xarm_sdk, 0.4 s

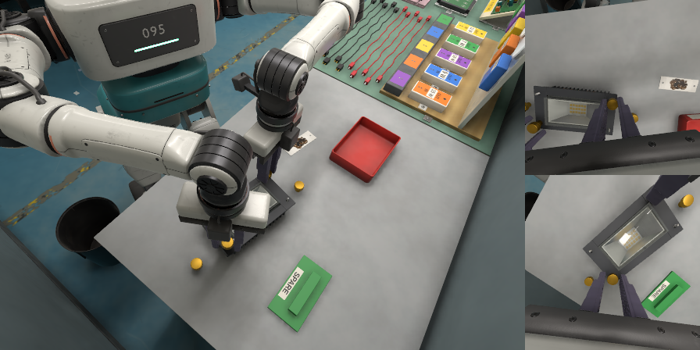R 579 -61 74, 0 0 -100, 63 77 0, 30. L 482 90 74, 0 0 -100, -40 92 0, 21. Base. Camera 763 -142 613, -43 34 -84, 53 85 7
right.set_servo_cartesian([578.9, -60.9, 74.0, -179.8, 0.0, 140.6])
right.set_gripper_position(199)
left.set_servo_cartesian([481.6, 90.1, 74.1, -179.9, -0.2, -156.3])
left.set_gripper_position(140)
base.move(0.0, 0.0, 0.0)

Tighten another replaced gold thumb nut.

right.set_servo_cartesian([579.2, -60.4, 74.4, -179.8, 0.2, 194.0])
right.set_gripper_position(0)
left.set_servo_cartesian([481.7, 90.0, 74.3, -180.0, -0.2, -209.5])
left.set_gripper_position(240)
base.move(0.1, 0.0, 0.0)
